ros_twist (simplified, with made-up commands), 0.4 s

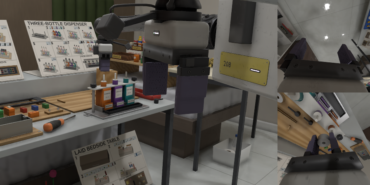R 341 -559 187, 0 0 -100, 16 99 0, 33. L 506 347 294, 0 0 -100, 0 -100 0, 94. Base. Camera 719 740 400, -37 -90 -23, -93 38 4

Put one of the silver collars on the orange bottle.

right_twist: {linear: {x: 0.019, y: 0.053, z: -0.009}, angular: {x: -0.01, y: 0.00, z: 0.00}}
right_gripper: {position: 0.000}
left_twist: {linear: {x: 0.000, y: 0.000, z: 0.000}, angular: {x: 0.00, y: 0.00, z: 0.00}}
left_gripper: {position: 0.094}
cmd_vel: {linear: {x: 0.000, y: 0.000}, angular: {z: 0.000}}
